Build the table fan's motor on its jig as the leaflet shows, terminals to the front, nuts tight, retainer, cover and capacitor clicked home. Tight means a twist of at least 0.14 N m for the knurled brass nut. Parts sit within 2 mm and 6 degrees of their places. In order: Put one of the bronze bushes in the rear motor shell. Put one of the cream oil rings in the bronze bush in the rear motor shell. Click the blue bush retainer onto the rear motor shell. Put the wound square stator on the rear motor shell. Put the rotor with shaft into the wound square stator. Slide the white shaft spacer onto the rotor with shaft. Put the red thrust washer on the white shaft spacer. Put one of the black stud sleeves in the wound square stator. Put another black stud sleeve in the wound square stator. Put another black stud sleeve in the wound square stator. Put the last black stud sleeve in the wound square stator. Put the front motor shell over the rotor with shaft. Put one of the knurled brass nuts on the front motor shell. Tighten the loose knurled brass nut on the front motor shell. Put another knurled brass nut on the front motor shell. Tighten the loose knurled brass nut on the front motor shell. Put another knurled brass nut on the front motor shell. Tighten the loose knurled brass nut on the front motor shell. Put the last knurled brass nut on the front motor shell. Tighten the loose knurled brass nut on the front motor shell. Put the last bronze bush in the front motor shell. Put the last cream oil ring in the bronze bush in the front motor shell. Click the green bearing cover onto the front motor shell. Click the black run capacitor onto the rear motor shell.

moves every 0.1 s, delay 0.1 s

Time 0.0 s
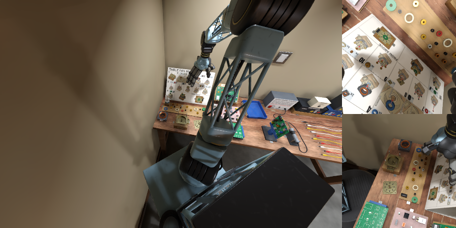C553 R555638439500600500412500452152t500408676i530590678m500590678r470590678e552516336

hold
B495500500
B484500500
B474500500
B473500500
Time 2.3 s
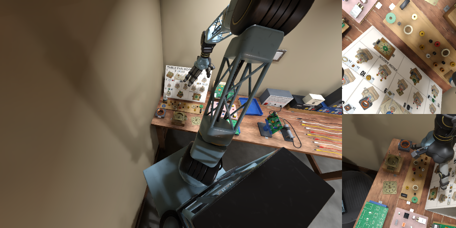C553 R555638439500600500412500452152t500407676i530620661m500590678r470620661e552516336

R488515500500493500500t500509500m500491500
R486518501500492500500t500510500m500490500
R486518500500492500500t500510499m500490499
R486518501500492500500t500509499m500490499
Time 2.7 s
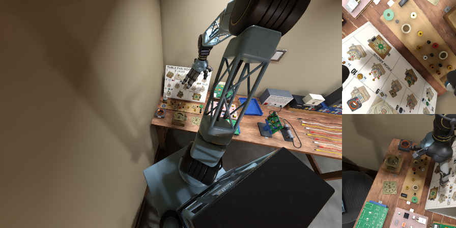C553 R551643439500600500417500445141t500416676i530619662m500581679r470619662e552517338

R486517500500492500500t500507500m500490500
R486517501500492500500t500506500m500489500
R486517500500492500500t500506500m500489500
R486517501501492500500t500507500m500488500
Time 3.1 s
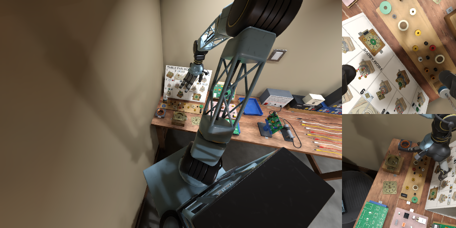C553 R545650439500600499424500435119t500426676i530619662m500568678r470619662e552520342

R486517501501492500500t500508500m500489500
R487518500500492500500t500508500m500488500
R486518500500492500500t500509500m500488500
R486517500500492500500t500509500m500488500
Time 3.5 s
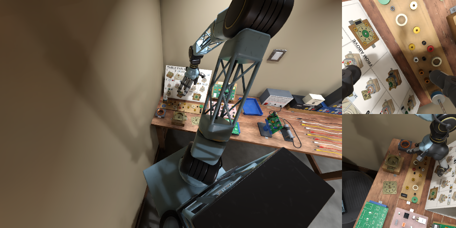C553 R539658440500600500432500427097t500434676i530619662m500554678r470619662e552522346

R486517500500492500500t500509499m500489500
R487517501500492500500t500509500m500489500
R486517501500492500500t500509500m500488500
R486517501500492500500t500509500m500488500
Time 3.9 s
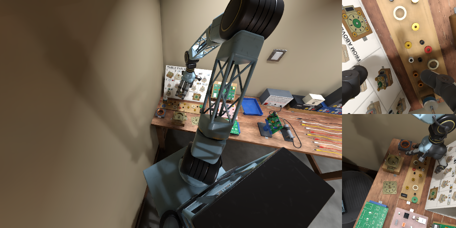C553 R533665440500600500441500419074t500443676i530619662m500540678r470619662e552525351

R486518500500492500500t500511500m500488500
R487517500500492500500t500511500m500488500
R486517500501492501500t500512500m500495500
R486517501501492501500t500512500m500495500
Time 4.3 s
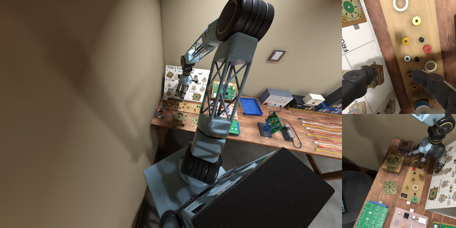C553 R527673440500600499452500413049t500454676i530619662m500526678r470619662e551528356

R487518500500492500500t500512500m500497500
R486518501500492500500t500512500
R486517501500492500500t500513500
R486517500500492500500t500507498i500504496m500489497r500504496
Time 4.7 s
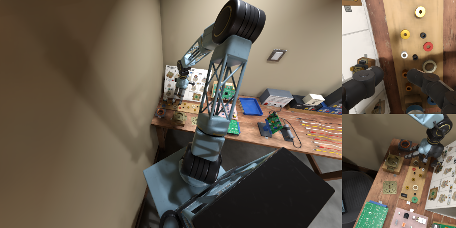C553 R522680440500600500462500407030t500467676i530619662m500521678r470619662e550532361

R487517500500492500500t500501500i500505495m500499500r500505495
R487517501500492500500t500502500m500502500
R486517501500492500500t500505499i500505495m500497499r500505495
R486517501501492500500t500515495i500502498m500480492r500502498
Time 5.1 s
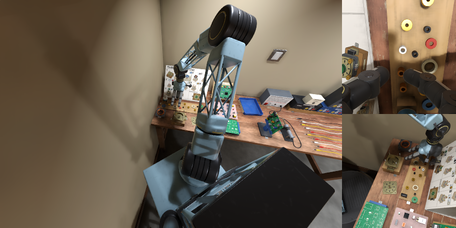C553 R516687441500600499474500404021t500474676i530619662m500518677r470619662e549537366

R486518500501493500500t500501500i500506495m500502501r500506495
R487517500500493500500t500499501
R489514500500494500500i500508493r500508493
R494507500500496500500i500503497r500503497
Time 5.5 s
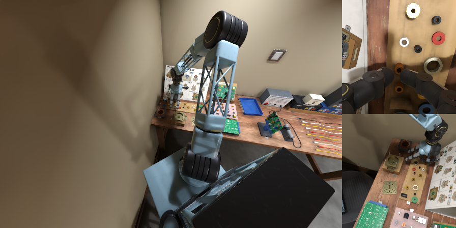C553 R510695441500600500484500401012t500480674i530621660m500515677r470621660e547541371

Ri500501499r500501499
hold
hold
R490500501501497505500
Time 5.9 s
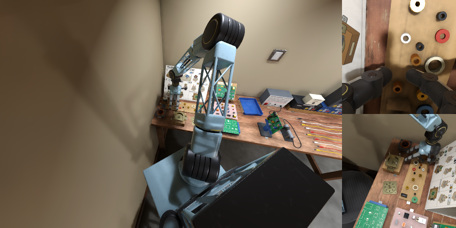C553 R509697441500600500488500401019t500478675i530625657m500520678r470625657e546542373

R479500502501495510500
R478500502501494511500
R482500502500495509500
R489499501500497506500
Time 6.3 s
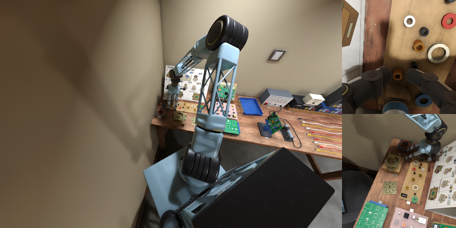C553 R502697442490600501494500400019t500478675i530625657m500520678r470625657e551545373

hold
hold
R500500500
R500501500
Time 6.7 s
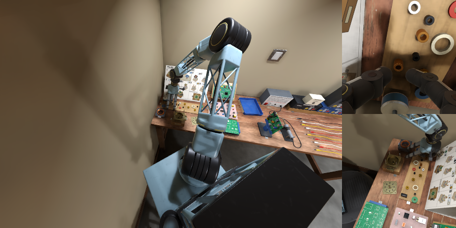C553 R499696442485599500496500400019t500478675i530625657m500520678r470625657e555546374

R500506500
R500511500
R500513500
R501510500
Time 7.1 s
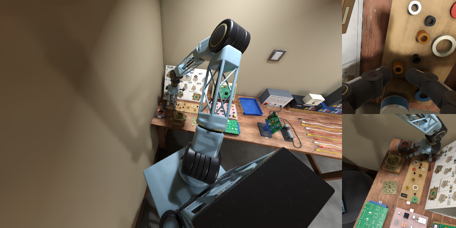C553 R499699442485599500496500400019t500478675i530625657m500520678r470625657e555548375

R500505500
hold
hold
hold
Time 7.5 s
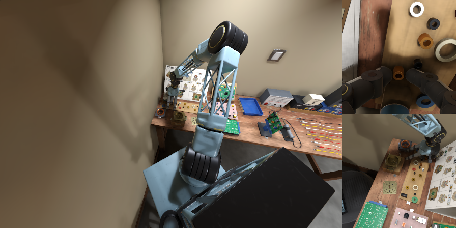C553 R499702442485599500496500400019t500478675i530625657m500520678r470625657e555549377

Rt500502501m500496500
Rt500504501m500495500
Rt500504500m500495500
Rt500505500m500494500
Rt500505498i500499501m500493497r500499501
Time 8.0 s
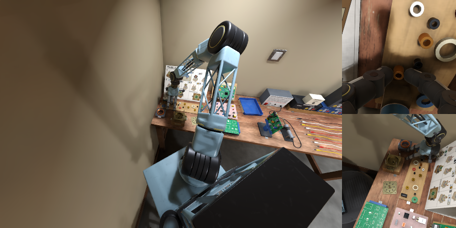C553 R499701442485599500496500400013t500480676i530625657m500517679r470625657e554549376

Rt500513495i500496504m500480491r500496504
Rt500520490i500493506m500469483r500493506
Rt500522490i500491507m500467482r500491507
R500491500t500522490i500490507m500467482r500490507
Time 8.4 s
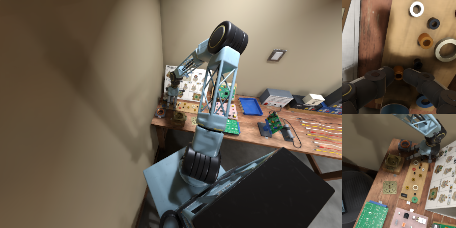C553 R499702442485599500496500400009t500482675i530621660m500515678r470621660e554549376

R500473500i500493505r500493505
R500457500
R501449499i500501499r500501499
R501447499
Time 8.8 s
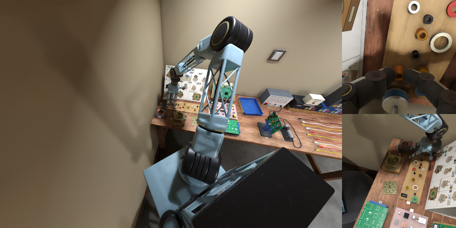C553 R499692442485599501496500400008t500483675i530606671m500515678r470606671e555544372

R501446497
R504454486499503500500
R509468469499507500500
R514484456498510501500
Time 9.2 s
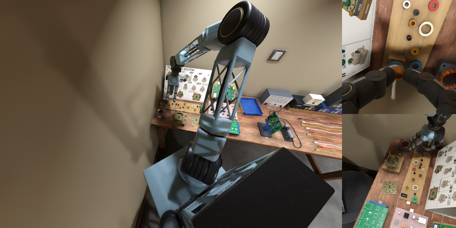C553 R500670440485599501495500400008t500483675i530603673m500515678r470603673e557533359

R517495450498512501500
R517502449498512501500
R516503448498512500500
R517503447497512500500
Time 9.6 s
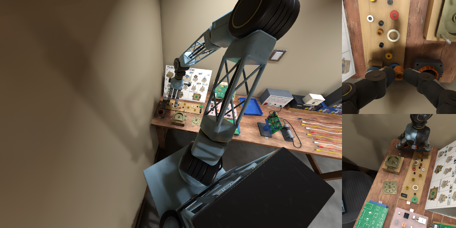C553 R506667420484599502479498402008t500483675i530603673m500515678r470603673e556521342

R517503448497512501500
R516508451497512501500
R514519456498510500500
R511531468498507500500
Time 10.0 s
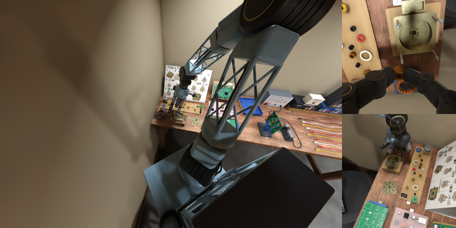C553 R513668398484599502461496408008t500483675i530603673m500515678r470603673e554513328

R506540483
R502541495
R500534499
R500521499
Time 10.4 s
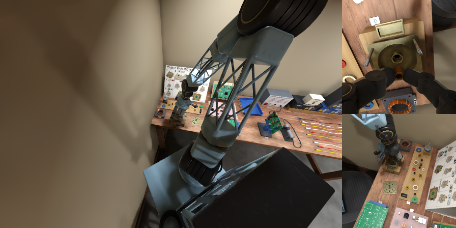C553 R516684389483599502456494411008t500483675i530603673m500515678r470603673e556517335

R500508499
hold
R500499500
hold
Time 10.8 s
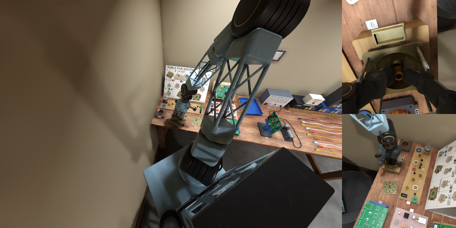C553 R516689389484599501456494411008t500483675i530603673m500515678r470603673e556520340

R500501501
R500502501
R500502501
R500502500
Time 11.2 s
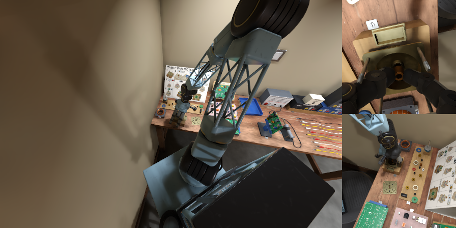C553 R516689389484599501456494411008t500483675i530603673m500515678r470603673e556520341

R500502500
R500502500
hold
hold
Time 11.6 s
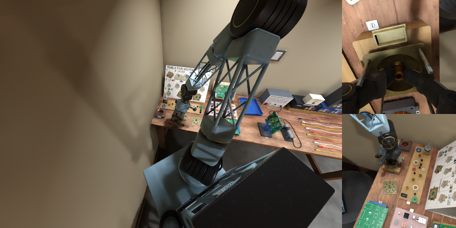C553 R516690389484599501456494411008t500483675i530603673m500515678r470603673e556520342

R499502500
hold
R500502500
hold
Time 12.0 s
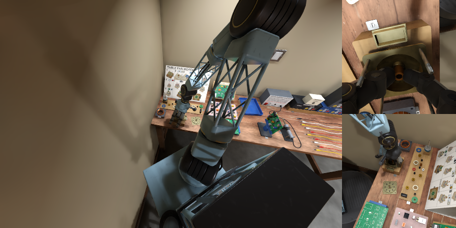C553 R516691390484599501456494411008t500483675i530603673m500515678r470603673e556520342

hold
R500499499
R500497499
hold
hold
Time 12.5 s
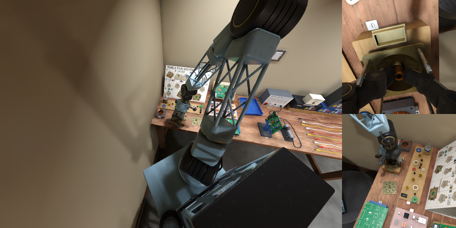C553 R516690389484599501456494411008t500483675i530603673m500515678r470603673e556520342

hold
R500501500
R500502500t500520491i500505497m500466481r500505497
hold
R500501500
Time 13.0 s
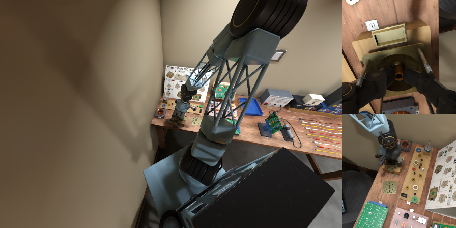C553 R516690389484599501456494411008t500483675i530604673m500515678r470604673e556520342

hold
hold
R500502500
R500503500
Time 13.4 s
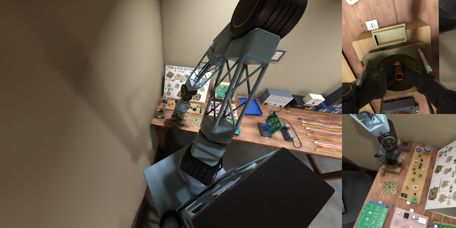C553 R516690389484599501456494411008t500483675i530608671m500515678r470608671e556520342

hold
hold
R500500500
R500497500
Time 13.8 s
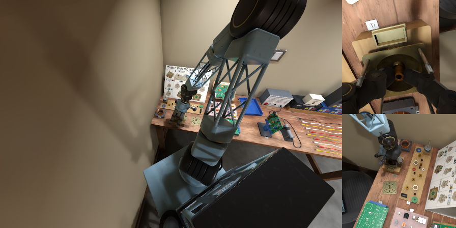C553 R516690390484599501456494411008t500483675i530608671m500514677r470608671e556520342

hold
hold
R500501500
hold
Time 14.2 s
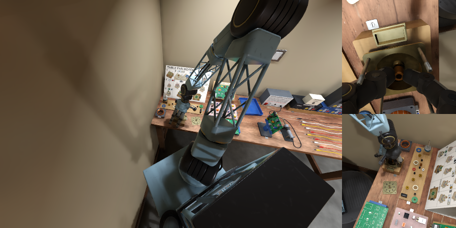C553 R516690389484599501456494411008t500483675i530608671m500514677r470608671e556520341

R500502500
hold
hold
hold
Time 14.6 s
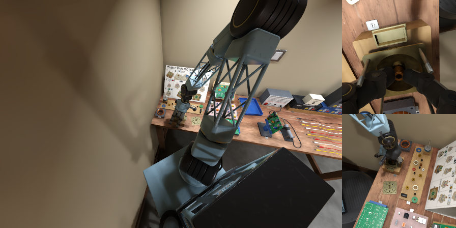C553 R516690390484599501456494411008t500483675i530608671m500514677r470608671e556520342

R499499499
R499498499
R500497500
hold
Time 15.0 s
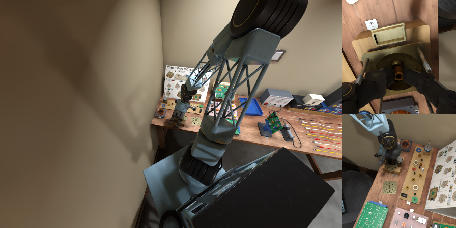C553 R516690389484599501456494411008t500483675i530608671m500514677r470608671e556520341

R500498500
hold
hold
hold
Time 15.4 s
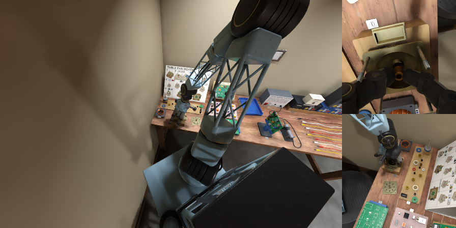C553 R516689389484599501456494411008t500483675i530608671m500514677r470608671e556520341

R501501500
R501502500
R500503500
R500503500
R500502500
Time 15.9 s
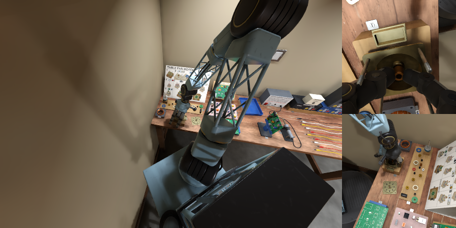C553 R516690389484599501456494411008t500483675i530608671m500514677r470608671e556520341

R500502500
hold
hold
R499499500
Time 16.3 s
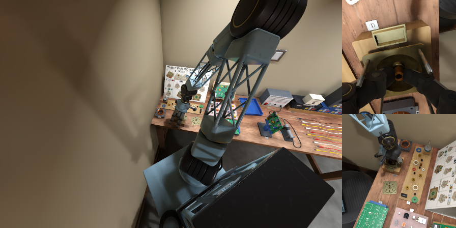C553 R516690389484599501456494411008t500483675i530608671m500514677r470608671e556520342

R499498500
hold
hold
R500501500
hold
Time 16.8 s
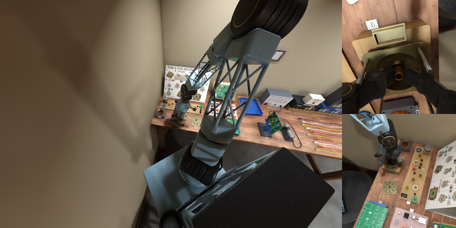C553 R516690389484599501456494411008t500483675i530608671m500514677r470608671e556520341

R500502500
hold
hold
R500500500
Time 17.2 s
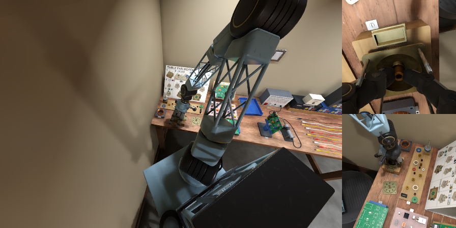C553 R516690389484599501456494411008t500483675i530608671m500514677r470608671e556520342

R500498500
hold
hold
R500501500
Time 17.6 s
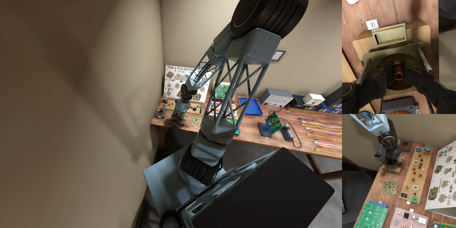C553 R516690389484599501456494411008t500483675i530608671m500514677r470608671e556520341

hold
R500502500
hold
hold
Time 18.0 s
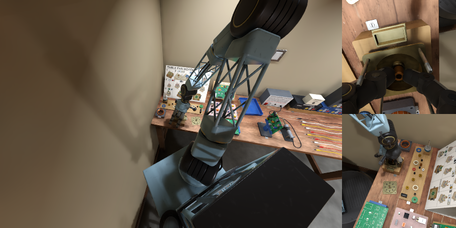C553 R516690389484599501456494411008t500483675i530608671m500514677r470608671e556520342

R500500500
R500498500
R500497500
R500497500
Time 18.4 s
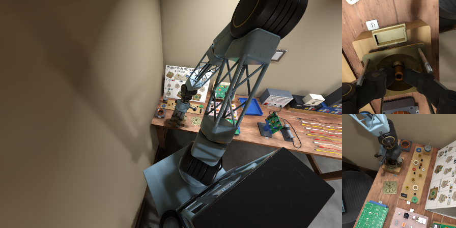C553 R516690389484599501456494411008t500483675i530608671m500514677r470608671e556520341

hold
hold
hold
R500501499
R500502499
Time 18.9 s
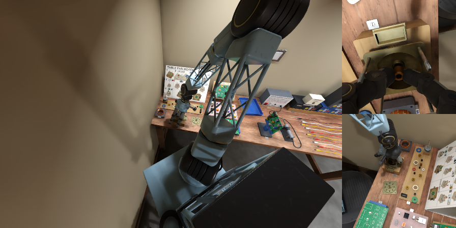C553 R516689389484599501456494411008t500483675i530608671m500514677r470608671e556520341

R500502500
R500502500
R500502500
hold
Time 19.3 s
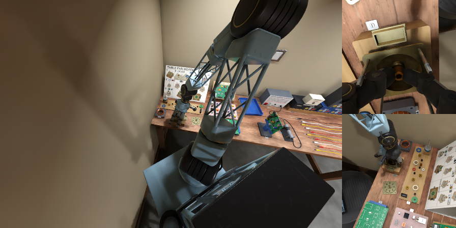C553 R516690389484599501456494411008t500483675i530608671m500514677r470608671e556520342

R500501500
hold
hold
R499499500
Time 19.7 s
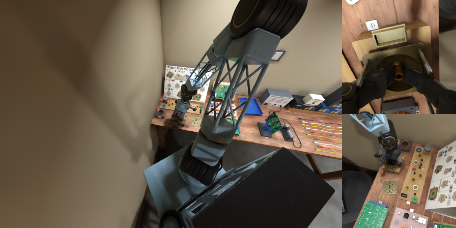C553 R516690389484599501456494411008t500483675i530608671m500514677r470608671e556520342

R499498500
hold
hold
R500501500
hold
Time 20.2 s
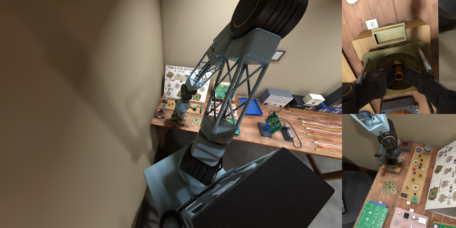C553 R516690389484599501456494411008t500483675i530608671m500514677r470608671e556520341

R500502500
hold
hold
R500500500
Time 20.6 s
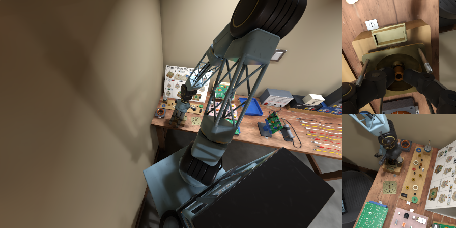C553 R516690389484599501456494411008t500483675i530608671m500514677r470608671e556520342

R500498500
hold
hold
R500501500
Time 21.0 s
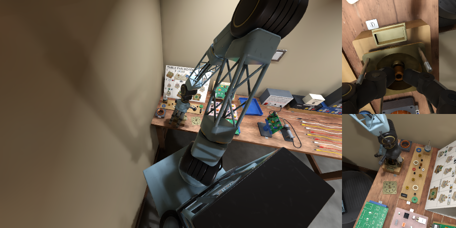C553 R516690389484599501456494411008t500483675i530608671m500514677r470608671e556520341

hold
R500502500
hold
R500501500
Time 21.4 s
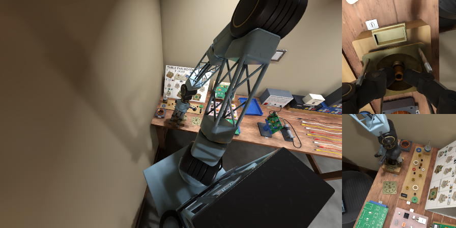C553 R516690389484599501456494411008t500483675i530608671m500514677r470608671e556520342

hold
hold
R500500500
hold
